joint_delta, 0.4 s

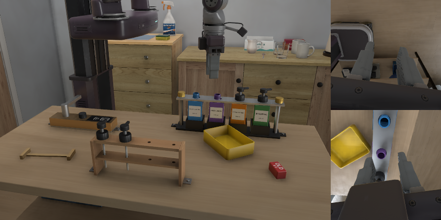R joints 13 30 33 89 -1 28 149, 444 -276 199, 0 0 -100, -33 94 0, 40. L joints 30 24 36 99 0 21 -130, 363 367 203, 0 0 -100, 99 -17 0, 39. Torso joints 845. Base. Camera 555 -1223 453, -25 89 -38, 96 27 -2

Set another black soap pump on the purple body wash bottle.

R517496503506499496474500 L500499500501500499500500 B500500500
